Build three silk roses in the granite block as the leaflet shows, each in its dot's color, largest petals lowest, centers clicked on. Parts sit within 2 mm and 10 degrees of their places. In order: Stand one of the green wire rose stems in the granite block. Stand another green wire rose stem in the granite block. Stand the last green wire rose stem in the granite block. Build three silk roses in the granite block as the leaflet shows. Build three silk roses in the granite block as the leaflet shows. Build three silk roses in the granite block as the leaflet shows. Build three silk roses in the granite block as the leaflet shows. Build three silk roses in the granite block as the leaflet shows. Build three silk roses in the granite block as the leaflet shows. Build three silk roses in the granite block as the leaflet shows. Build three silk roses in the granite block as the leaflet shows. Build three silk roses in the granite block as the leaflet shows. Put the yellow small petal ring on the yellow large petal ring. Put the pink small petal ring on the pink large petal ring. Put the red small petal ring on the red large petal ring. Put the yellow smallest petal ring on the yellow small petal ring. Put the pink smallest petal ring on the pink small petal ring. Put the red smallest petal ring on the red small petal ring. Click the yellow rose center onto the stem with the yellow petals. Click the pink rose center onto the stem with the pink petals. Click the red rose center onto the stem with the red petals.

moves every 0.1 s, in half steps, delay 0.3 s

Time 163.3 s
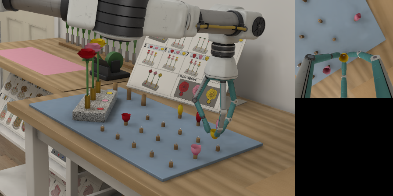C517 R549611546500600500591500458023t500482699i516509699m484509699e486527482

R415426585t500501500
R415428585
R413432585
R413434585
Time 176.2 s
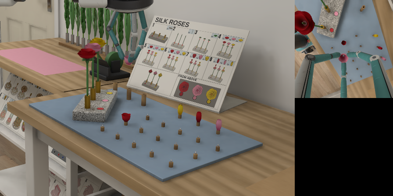C517 R488571583500600500596500472023t500482699i514508699m483509700e489516494

R414476594m503499499e490482604
R418486588e487486594
R434494573e488496575
R453500552m502499499e489498554
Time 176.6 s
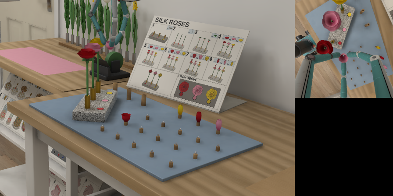C517 R474565599500600500596500472023t500482699i514508699m483509700e489512512

R473502527
hold
hold
R496498501
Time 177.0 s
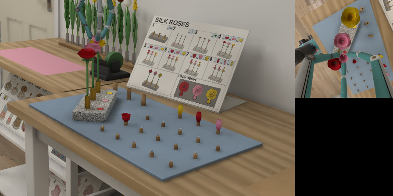C517 R463564611500600500596500472023t500482699i514508699m484509699e487510527

hold
hold
hold
R495498510
R492498521
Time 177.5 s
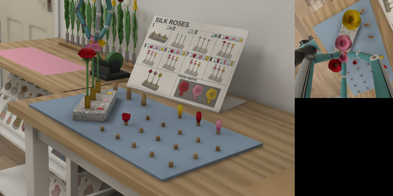C517 R463565612500600500596500472023t500482699i514508699m483509699e487510528

R489498531
R487498538
R487500538
R488504535
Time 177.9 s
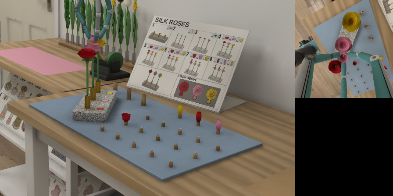C517 R462565614500600500596500473023t500482699i514508699m483509699e486510529

R491510524
R493514513
R495514504
R496514501
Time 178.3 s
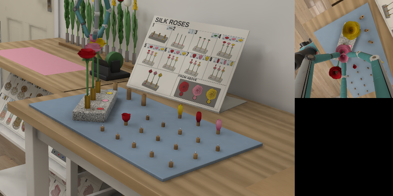C517 R461565620500600500596500472023t500482699i514508699m483509699e485509535

R496514499
R496514499
hold
hold
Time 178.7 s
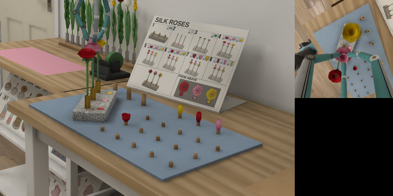C517 R460568621500600500596500472023t500482699i514508699m483509699e484511537

R498500501
hold
R498498501
hold
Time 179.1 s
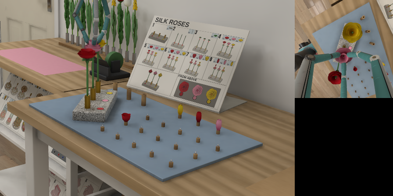C517 R460570621500600500596500472023t500482699i514508699m483509699e485512536

hold
hold
Ri499499500m501500500
Rt500501500i499500500m501500500
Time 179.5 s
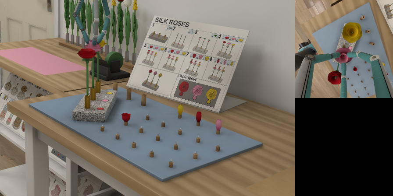C517 R460570621500600500596500472023t500482699i514508699m483509699e485512536

Rt500499500i501501500m499500500
Rt500498500i501501500m498501500
Rt500497500i502501500m498501500
Rt500496500i504502500m497502500
